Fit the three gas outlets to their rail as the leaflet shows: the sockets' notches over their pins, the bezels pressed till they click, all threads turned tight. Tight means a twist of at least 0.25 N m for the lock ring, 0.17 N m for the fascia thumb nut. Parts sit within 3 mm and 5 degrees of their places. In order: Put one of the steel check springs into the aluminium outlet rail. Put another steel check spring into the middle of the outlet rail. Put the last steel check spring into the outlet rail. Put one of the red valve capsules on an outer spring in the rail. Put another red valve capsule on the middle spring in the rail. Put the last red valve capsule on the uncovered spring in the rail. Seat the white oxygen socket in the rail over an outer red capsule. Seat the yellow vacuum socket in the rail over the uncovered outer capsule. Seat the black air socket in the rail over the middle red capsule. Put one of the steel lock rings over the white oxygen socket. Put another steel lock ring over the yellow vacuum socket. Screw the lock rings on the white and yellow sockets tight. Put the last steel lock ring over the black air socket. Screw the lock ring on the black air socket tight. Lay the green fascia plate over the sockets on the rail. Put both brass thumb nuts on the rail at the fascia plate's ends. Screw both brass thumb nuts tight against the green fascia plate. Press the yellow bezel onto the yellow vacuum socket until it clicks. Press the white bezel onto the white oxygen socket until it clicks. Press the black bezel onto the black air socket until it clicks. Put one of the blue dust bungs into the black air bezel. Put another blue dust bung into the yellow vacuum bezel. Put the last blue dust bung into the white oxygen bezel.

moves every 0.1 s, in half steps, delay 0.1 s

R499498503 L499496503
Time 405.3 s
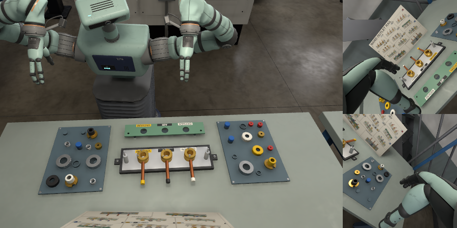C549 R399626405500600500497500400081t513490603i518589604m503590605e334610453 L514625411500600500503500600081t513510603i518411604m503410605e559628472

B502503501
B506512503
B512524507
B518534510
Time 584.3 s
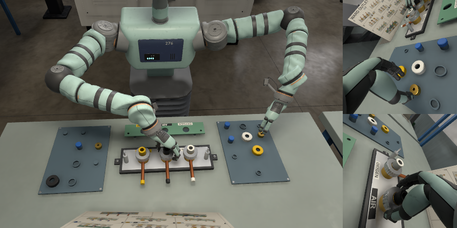C549 R501679362499600499590501456054t513506605i520572605m506572606e412629398 L594676391499600500550501586038t513486605i520435606m506436605e622611479

R499498503502396499500
R500496504503396498500
R499496505502396499500
R499496505500400500500t500503500i500497500m500497500e614508494
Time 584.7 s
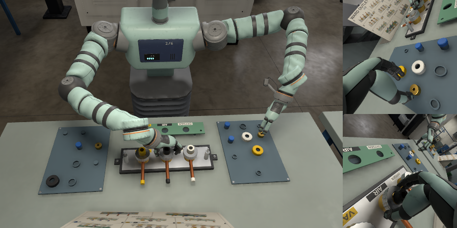C549 R501679362500600500594500533053t513506605i520572605m506572606e422638396 L594676391500600500550500586038t513486605i520435606m506436605e622611479

R499496505500420500500t500505500i500495500m500495500e608510500
R499498505501442502500i500495500m500495500
R498498504501470502500t500499500i500495500m500495500e558502507
R498496504499496503500t500504500i500499500m500498499
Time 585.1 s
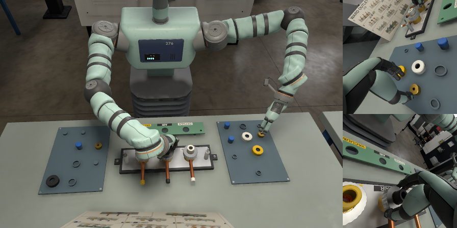C549 R501679362501600500556499583048t513508605i520569605m506568606e444639397 L595676391500600500550500586038t513486605i520435606m506436605e622610479

R498498504499522503500t500511499i499496500m500496499
R497498502501546502500t500519498i499494499m500494498
R497496502500574500500t501518498i499493499
R498496504500596500500t502519498i499491499m500491498
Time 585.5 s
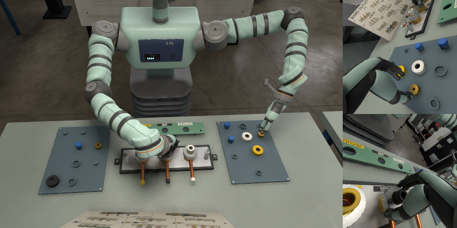C549 R501679362500600500574500567046t512509604i520568605m506567605e433643396 L594676391499600500550501586038t513486605i520435606m506436605e622611479

R499496503499604498500
R499496503499606498500
R499496503501606497500e437496512
R498498501501606497500
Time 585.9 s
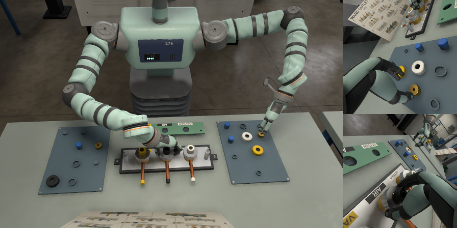C549 R501679362499600499600501505046t512509605i520567605m506567605e418645398 L594676391499600500550501586038t513486605i520435606m506436605e622611479

R498498501499606498500
R499496503500606500500
R499498503500606500500
R498498501499602498500
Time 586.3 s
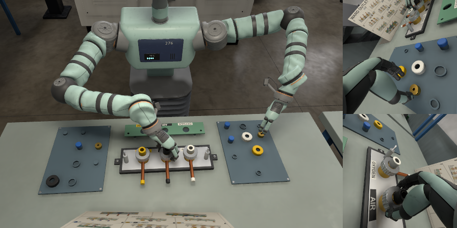C549 R501679362499600500573501432045t511509605i520567605m506567605e413639399 L594676391499600500550500586038t513486605i520435606m506436605e622611479

R498496501497584499500t504518497
R498496501498562501500
R498496501498534501500
hold
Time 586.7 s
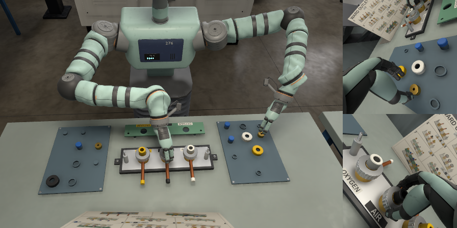C549 R500679362500600500519500402046t512509604i520567605m506567605e421633396 L594676391500600500550500586038t513486605i520435606m506436605e622611479

hold
hold
hold
R498496501500520500500t504522497i499491499m499491498
